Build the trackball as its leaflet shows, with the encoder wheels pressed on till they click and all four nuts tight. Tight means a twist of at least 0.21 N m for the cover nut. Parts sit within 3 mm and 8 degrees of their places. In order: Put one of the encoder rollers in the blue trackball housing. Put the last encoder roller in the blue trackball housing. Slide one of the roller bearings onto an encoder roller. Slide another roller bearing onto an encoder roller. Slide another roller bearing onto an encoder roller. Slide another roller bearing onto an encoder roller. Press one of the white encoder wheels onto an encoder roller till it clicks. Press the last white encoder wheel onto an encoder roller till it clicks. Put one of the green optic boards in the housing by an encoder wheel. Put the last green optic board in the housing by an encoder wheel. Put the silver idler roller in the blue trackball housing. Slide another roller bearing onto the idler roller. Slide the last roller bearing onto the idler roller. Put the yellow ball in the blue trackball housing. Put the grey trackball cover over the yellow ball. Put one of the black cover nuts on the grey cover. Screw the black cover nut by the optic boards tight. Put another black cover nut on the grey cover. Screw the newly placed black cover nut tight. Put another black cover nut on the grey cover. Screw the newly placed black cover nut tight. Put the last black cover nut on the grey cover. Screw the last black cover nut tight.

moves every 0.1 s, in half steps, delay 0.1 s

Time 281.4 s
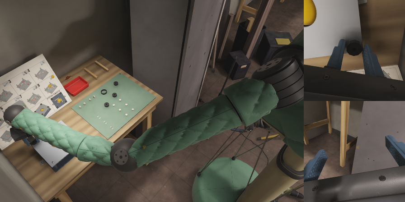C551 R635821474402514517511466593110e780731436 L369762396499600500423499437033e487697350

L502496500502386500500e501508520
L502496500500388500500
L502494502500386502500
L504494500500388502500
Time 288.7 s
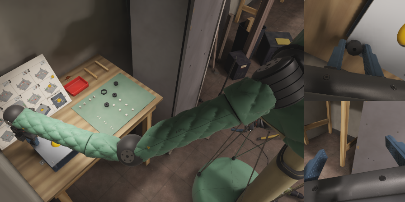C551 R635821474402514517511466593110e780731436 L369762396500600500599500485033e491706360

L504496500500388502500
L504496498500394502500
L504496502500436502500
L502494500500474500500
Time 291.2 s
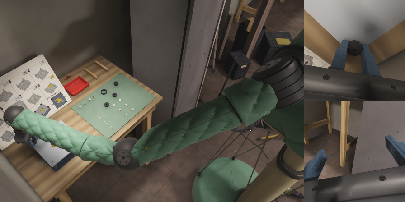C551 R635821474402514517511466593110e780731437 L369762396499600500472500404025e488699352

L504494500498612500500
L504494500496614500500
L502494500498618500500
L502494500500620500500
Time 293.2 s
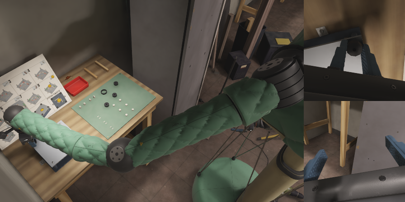C551 R635821474402514517511466593110e780731436 L369762396499600500464500593027e484689346

L504494500500502500510
L504494500500502500507
hold
hold
L502492500
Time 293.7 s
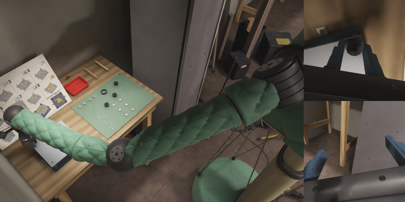C551 R635821474402514517511466593110e780731436 L369762396499600500464500593034e484689346

L502478500
L508462504500496502504
L536460528500474502500
L565468554500450500500
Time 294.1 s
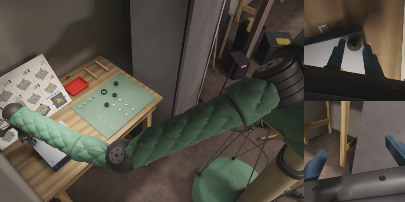C551 R635821474402514517511466593110e780731436 L372757398499600500457499590038e485688342

L578476567500440498500
L578480569502438500500
L580486569502438500500e515520487
L580488569502436498500
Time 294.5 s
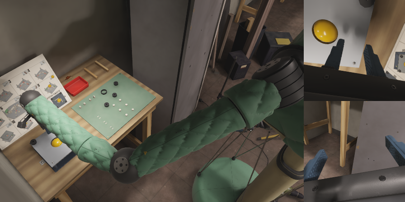C551 R635821474402514517511466593110e780731437 L388753413498600500422499563038e489692336

L580490569500436498500
L580496569500438498500
L580496571500436500500
L578496569502438500500
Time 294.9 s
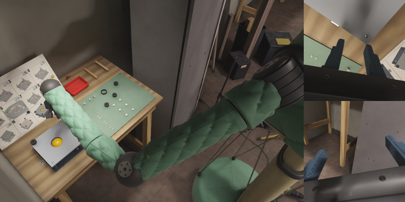C551 R635821474402514517511466593110e780731437 L404752427499600499402499521038e492698337

L580496571502436500500
L580498567500438498500
L580504567500438498500
L578508569500438500500
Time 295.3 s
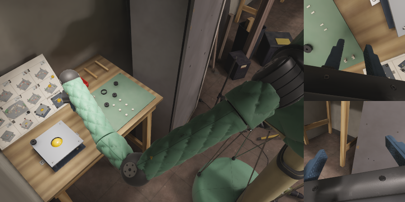C551 R635821474402514517511466593110e780731436 L421752442499600500403499475038e497708342

L578520569500438500500
L578528569500438500500
L576538566500440500500
L574544562502442500500
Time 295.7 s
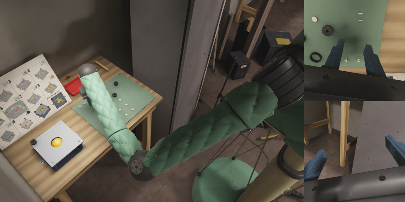C551 R635821474402514517511466593110e780731436 L437759457500600499424499435038e503720351

L557550547502456500500
L540554532500470500500
L519534515500486500500
L508512506
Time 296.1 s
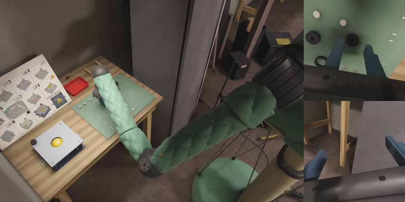C551 R635821474402514516511466593110e780731436 L445769464500600500441500419038e509728357

hold
L502496500500500500500
L502496500500498500500
L502500500500486500500
L502504500500474500500
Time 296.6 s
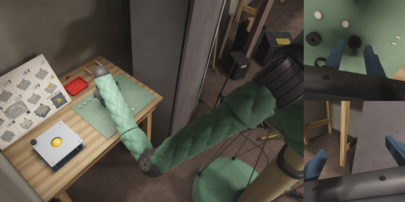C551 R635821474402514517511466593110e780731436 L445770464500600500443500418038e511730358

L502506500500468500500
L502506500500468500500
L504508500500468500500
L502506500500468500500
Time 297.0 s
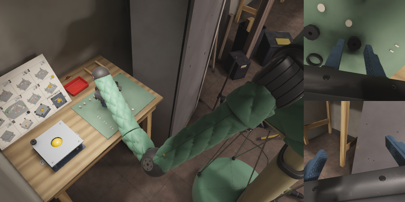C551 R635821474402514517511466593110e780731436 L445772464500600500461500408038e513732360

L502506502500468502500
L502506502500468502500
L502506500498468500500
L502506500500470500500
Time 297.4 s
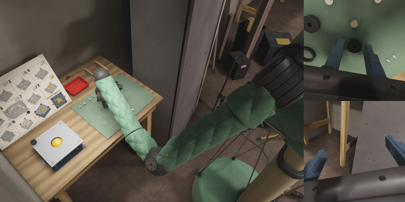C551 R635821474402514517511466593110e780731436 L445774465500600500487500401038e517737363

L502506500500480500500
L502502498
L504500500
L504500500
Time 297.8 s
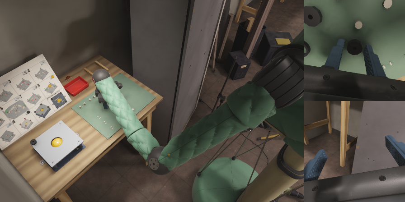C551 R635821474402514517511466593110e780731436 L445775464500600500499500400038e519738364

hold
L502498500
hold
hold
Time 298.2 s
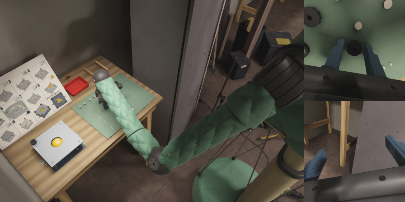C551 R635821474402514517511466593110e780731436 L445776464500600500499500400038e519738364

L502496500500500500462
hold
hold
hold
L504492500
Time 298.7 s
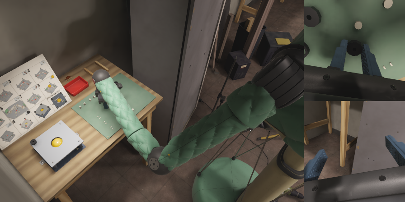C551 R635821474402514517511466593110e780731436 L445776464500600500499500400026e519738364

L504474500
L498456496
L475448479500488502500
L449452459500476500500
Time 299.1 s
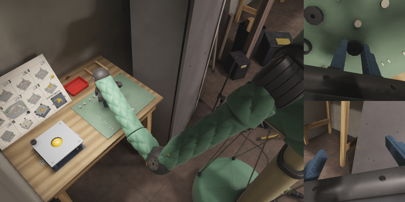C551 R635821474402514517511466593110e780731436 L444771464500600500499500400026e517737363

L430462442500468500500
L426474438500464500500
L422476437498462502500
L422476437498464502500
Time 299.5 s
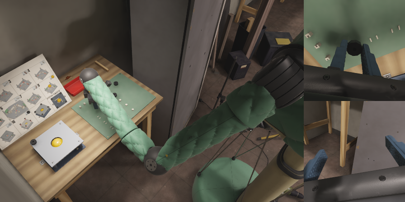C551 R635821474402514517511466593110e780731436 L429764452501600500524500403026e513733362

L424476436500464500500
L424478434500464500500
L426478436498464502500
L428478438498464502500
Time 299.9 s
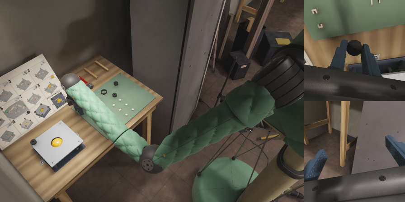C551 R635821474402514517511466593110e780731436 L412760438501600500549500413026e509729362

L435478446500468502500
L445482455500474502500
L456484461500478502500
L462486468500482500500
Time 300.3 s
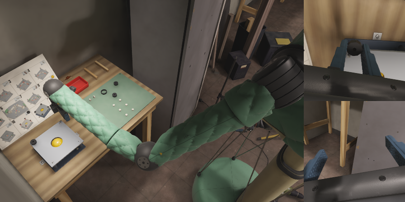C551 R635821474402514517511466593110e780731436 L398757427500600500567500426026e504724363

L466498472500484500500
L470508476498486502500
L485508485498492502500
L498500494
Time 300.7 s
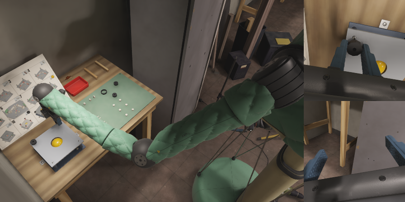C551 R635821474402514517511466593110e780731436 L391758421500600500575500434026e502722365

hold
hold
L511500509502500500500
L515504515e502504504
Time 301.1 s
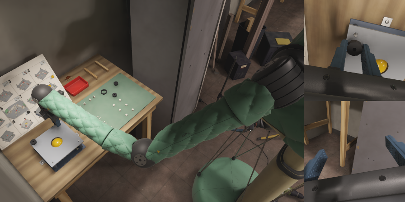C551 R635821474402514517511466593110e780731436 L391758421500600500575500434026e502722364

L515506515
L511504509
L506506506
L504506502502506500500
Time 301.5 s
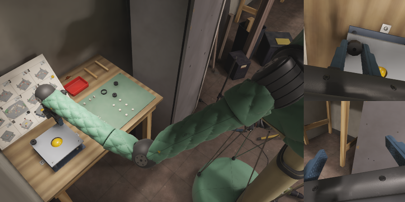C551 R635821474402514517511466593110e780731436 L393761424500600500575500434026e503723365

L502502500502542500500
L502498500500580500500
L502498498500600500500
L502498500500604500500
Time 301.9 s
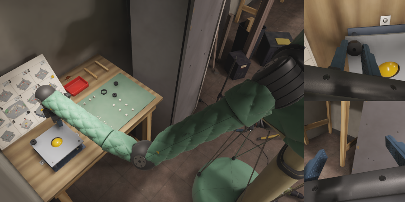C551 R635821474402514517511466593110e780731436 L393761424501600501535500406026e501720360

L502498500500602500500
L502496500500606502500
L502496500500606502500
L502496500500606500500
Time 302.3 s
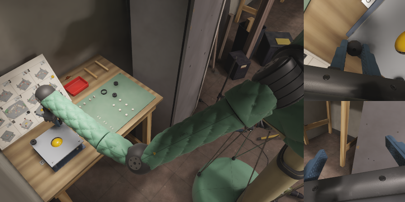C551 R635821474402514517511466593110e780731436 L393761424501600500469500405026e498715355

L502496500500602500500
L502498500500604502500
L502496500500604502500
L504496500500604500500
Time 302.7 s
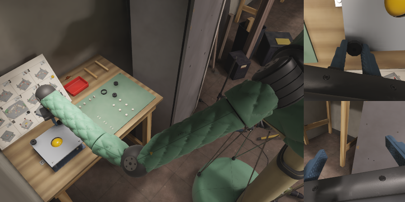C551 R635821474402514517511466593110e780731436 L393761424501600499408500462026e494707349

L504496500500602500500
L504496500500604502500
L504496500500606502500
L504496500500604500500
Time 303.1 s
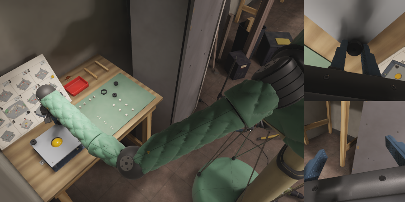C551 R635821474402514517511466593110e780731436 L393761424500600500407500537026e491701345

L504496500498602500500
L504496500500602502500
L504496500500604500500
L504496500498596500500
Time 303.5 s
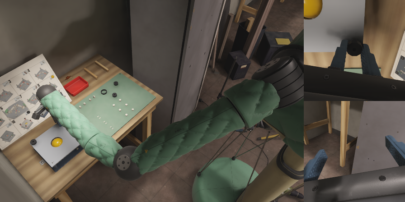C551 R635821474402514517511466593110e780731436 L393761424499600500458500591026e489697342

L504492500500562500500
L504488500
hold
hold
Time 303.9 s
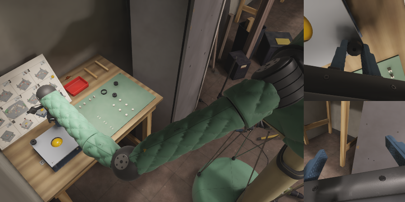C551 R635821474402514517511466593110e780731436 L393761424499600500484500599026e489695341

L504488500500500500510
L504488500500500500507
hold
hold
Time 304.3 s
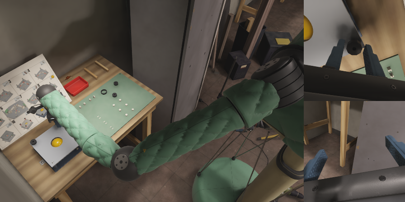C551 R635821474402514517511466593110e780731436 L393760424499600500485500599036e489695341

L502498500500474500500
L500500500500430500500
L500500500500398500500
L502498500500390500500
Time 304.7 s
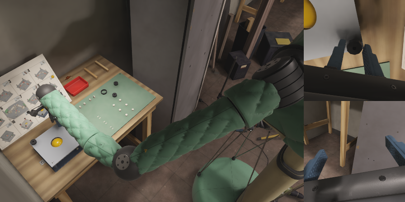C551 R635821474402514517511466593110e780731436 L393761424499600500444500583033e490697343

L504494500500388502500
L504494500500386502500
L504496498502388502500
L504498500502388500500
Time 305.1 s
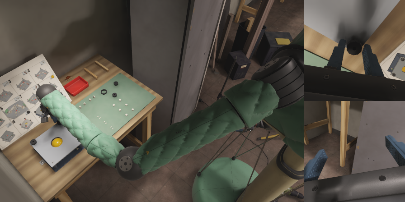C551 R635821474402514517511466593110e780731436 L393760424499600500403499525033e491701344

L502498500500386500500
L502498500500386500500
L504498502500386500500
L502496500500388502500
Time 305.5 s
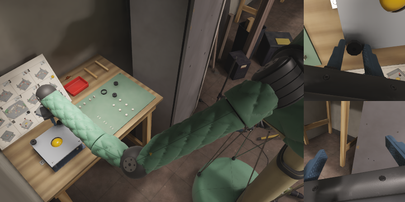C551 R635821474402514517511466593110e780731436 L393761424499600500423499437033e495709349

L502496500500386502500
L504496500502386502500
L504496500502388500500
L502496500500388500500
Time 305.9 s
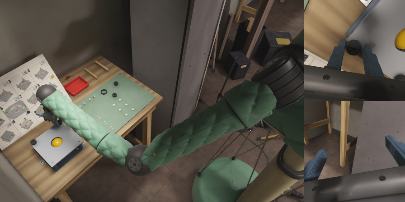C551 R635821474402514517511466593110e780731436 L393761424499600500484500401033e498715353

L502496502500386500500
L502498502500386502500e516528541
L504498500500386502500
L504496500500388502500
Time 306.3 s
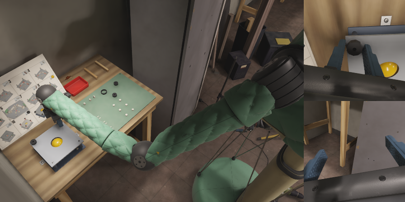C551 R635821474402514517511466593110e780731436 L393761424499600500563500423033e502721361

L504496500500388500500
L502496500500386500500
L502496500500414502500
L502496500500458502500
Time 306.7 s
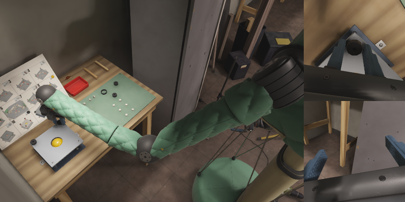C551 R635821474402514517511466593110e780731436 L393761424499600500600501499033e507729374

hold
hold
L504496500500502500467
hold
